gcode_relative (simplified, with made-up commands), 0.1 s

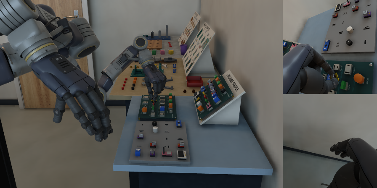R 370 -291 1099, 0 0 -100, 94 -34 0, 96, tips 15 -12 123, 21 106 124, 4 106 125, -13 107 122, -28 104 102. L 461 360 880, 3 -3 -100, -63 78 -4, 0, tips 15 -36 124, 16 -56 125, 7 -45 62, -10 -42 56, -22 -42 51. Base. Camera 546 -759 1355, -11 92 -38, 99 11 -3

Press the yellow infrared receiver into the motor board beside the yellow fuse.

T2 G91 G1 X-5.0 Y9.9 Z-0.9 A-0.1 B-0.1 C-4.3 S0.0
